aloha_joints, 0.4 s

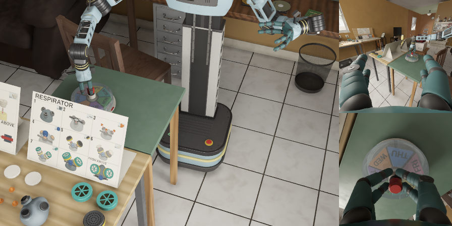R joints 40 52 -44 73 62 -84 158, 507 -410 102, 0 0 -100, -85 -53 0, 4, tips 19 -13 128, 19 8 126, -19 21 131, -19 -21 131. L joints -25 18 67 126 127 -96 33, 290 350 396, 58 -81 -7, -81 -58 -2, 112, tips 19 66 131, 19 -66 131, -19 -66 131, -19 66 131. Torso joints 764. Base. Camera 1819 370 1451, -67 -20 -71, -28 96 0
[-0.443, 0.308, 1.164, 2.191, 2.219, -1.683, 0.577, 1.00, 0.019, 0.066, 0.131, 0.019, -0.066, 0.131, -0.019, -0.066, 0.131, -0.019, 0.066, 0.131, 0.699, 0.907, -0.765, 1.275, 1.086, -1.473, 2.764, 0.04, 0.019, -0.013, 0.128, 0.019, 0.008, 0.126, -0.019, 0.021, 0.131, -0.019, -0.021, 0.131, 0.764, 0.000, 0.000, 0.000]

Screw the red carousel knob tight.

[-0.443, 0.308, 1.164, 2.190, 2.219, -1.683, 0.577, 1.00, 0.019, 0.066, 0.131, 0.019, -0.066, 0.131, -0.019, -0.066, 0.131, -0.019, 0.066, 0.131, 0.739, 0.894, -0.814, 1.257, 1.097, -1.464, 2.285, 0.34, 0.019, -0.026, 0.131, 0.019, 0.027, 0.131, -0.019, 0.028, 0.131, -0.019, -0.027, 0.131, 0.763, 0.000, 0.000, 0.000]
